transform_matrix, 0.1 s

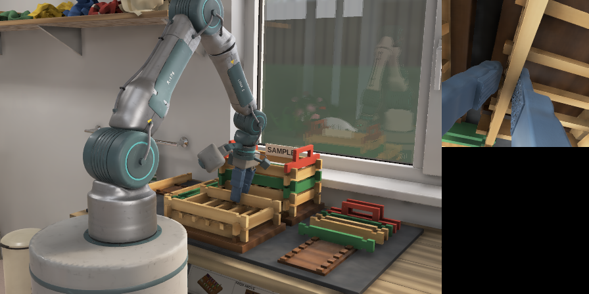R 483 197 94, -7 16 -98, -94 -33 1, 17. Base. Camera -356 -987 526, 54 82 -18, 84 -55 1
matrix: 0.324 -0.944 -0.067 0.483 -0.930 -0.331 0.162 0.197 -0.175 0.010 -0.984 0.094; gripper: 0.017
base: 0.000 0.000 0.000

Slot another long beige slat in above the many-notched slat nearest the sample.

matrix: 0.324 -0.944 -0.064 0.482 -0.930 -0.331 0.162 0.197 -0.174 0.007 -0.985 0.094; gripper: 0.026
